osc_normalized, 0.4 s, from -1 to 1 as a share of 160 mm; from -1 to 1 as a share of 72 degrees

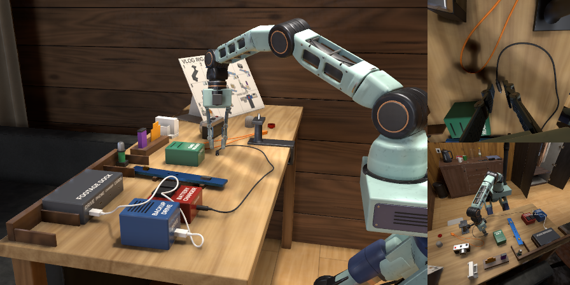R 551 -345 39, -5 20 -98, -98 -22 0, 26. Base. Camera 201 1081 506, 24 -92 -30, -97 -25 -1

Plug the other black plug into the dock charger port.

[0.000, 0.041, -0.082, -0.001, 0.000, 0.009, 0.64, 0.000, 0.000, 0.000]
